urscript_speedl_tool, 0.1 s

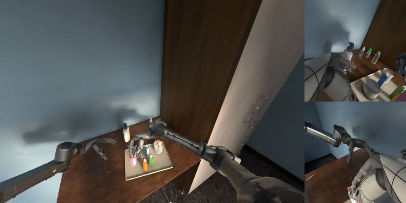R -113 567 385, -30 76 -58, -89 -1 45, 2, tips 16 38 134, 17 63 135, 7 48 75, -11 43 67. L -272 599 441, 82 57 -9, -10 0 -99, 104, tips 9 10 133, 25 -112 135, 6 -113 135, -11 -113 131. Base. Camera 741, 0 48 87, 100 0 0

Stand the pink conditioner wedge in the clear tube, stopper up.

speedl(in_tool([0.016, -0.015, -0.146, -0.85, 0.01, 1.03]), a=5) # right
rq_move(255) # right
set_thumb([0.000, 0.000, 0.000]) # right
set_index([0.000, 0.000, 0.000]) # right
set_middle([0.000, 0.002, -0.016]) # right
set_ring([0.000, 0.005, -0.019]) # right
speedl(in_tool([-0.003, 0.000, -0.002, 0.00, 0.00, 0.00]), a=5) # left
rq_move(0) # left
set_thumb([0.000, 0.000, 0.000]) # left
set_index([0.000, 0.000, 0.000]) # left
set_middle([0.000, 0.000, 0.000]) # left
set_ring([0.000, 0.000, 0.000]) # left
set_base([0.000, 0.000, 0.00])
